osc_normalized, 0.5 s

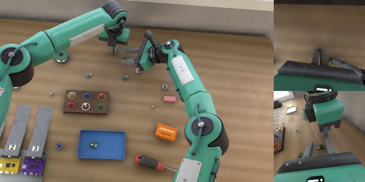R 778 66 32, -4 84 -54, 100 5 0, 42. L 804 125 17, 1 0 -100, 16 -99 0, 7. Base. Camera 163 -145 966, 46 11 -88, 35 -94 6

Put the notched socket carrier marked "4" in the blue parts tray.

[0.002, -0.001, -0.002, 0.000, 0.000, 0.000, 0.24, -0.083, 0.130, 0.282, 0.001, 0.003, -0.078, 1.00, 0.000, 0.000, 0.000]
